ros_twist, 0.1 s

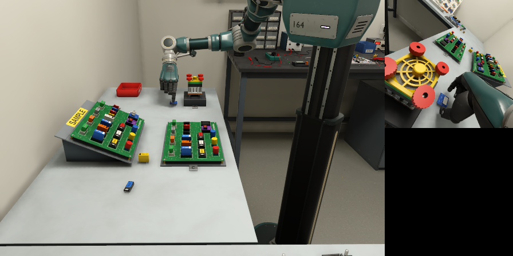R 166 -521 35, 0 0 -100, 62 79 0, 25, tips 15 18 124, 15 75 125, 7 43 74, -10 41 66, -22 39 59. Base. Camera 876 420 456, -59 -68 -44, -76 65 1

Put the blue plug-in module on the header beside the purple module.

twist: {linear: {x: -0.001, y: -0.006, z: -0.051}, angular: {x: 0.00, y: 0.00, z: 0.00}}
gripper: {position: 0.025}
thumb: {thumb_x: 0.000, thumb_y: 0.000, thumb_z: 0.000}
index: {index_x: 0.000, index_y: 0.000, index_z: 0.000}
middle: {middle_x: 0.000, middle_y: 0.000, middle_z: 0.000}
ring: {ring_x: 0.000, ring_y: 0.000, ring_z: 0.000}
little: {little_x: 0.000, little_y: 0.000, little_z: 0.000}
cmd_vel: {linear: {x: 0.000, y: 0.000}, angular: {z: 0.00}}
